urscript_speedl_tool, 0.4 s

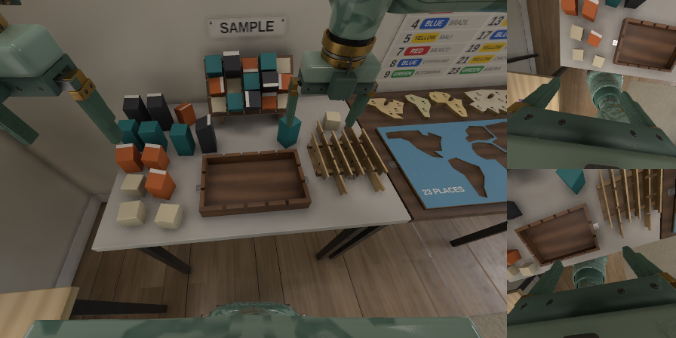R 133 274 311, 0 100 0, 100 0 1, 110. L -250 198 197, 0 100 0, 100 0 1, 110. Base. Camera 528, 0 82 57, 100 0 0

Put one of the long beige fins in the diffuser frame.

speedl(in_tool([0.028, 0.032, 0.054, 0.00, 0.00, -0.02]), a=5) # right
rq_move(93) # right
speedl(in_tool([0.002, -0.015, 0.056, 0.00, 0.00, -0.02]), a=5) # left
rq_move(93) # left
set_base([0.000, 0.000, 0.000])
